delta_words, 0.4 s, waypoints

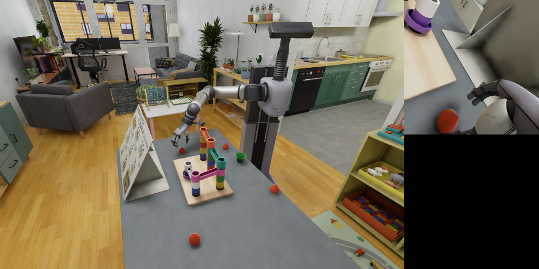R -115 569 903, 1 100 0, -79 0 -61, 54, tips 12 6 104, 19 73 105, 5 72 105, -9 34 55. Base. Camera 636, 0 49 87, 100 0 0

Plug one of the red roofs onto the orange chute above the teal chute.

R down 8 tipaway 0 close 6t500505500i500495500m500496500r500500500 B500500500
